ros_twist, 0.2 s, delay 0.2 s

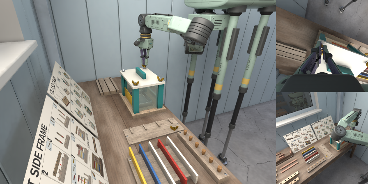R 524 -76 943, 0 0 -100, -36 93 0, 3. Base. Camera 921 868 1252, -31 -84 -45, -94 35 -1

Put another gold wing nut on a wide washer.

twist: {linear: {x: 0.001, y: 0.011, z: -0.004}, angular: {x: 0.00, y: 0.00, z: -1.87}}
gripper: {position: 0.000}
cmd_vel: {linear: {x: 0.000, y: 0.000}, angular: {z: 0.00}}
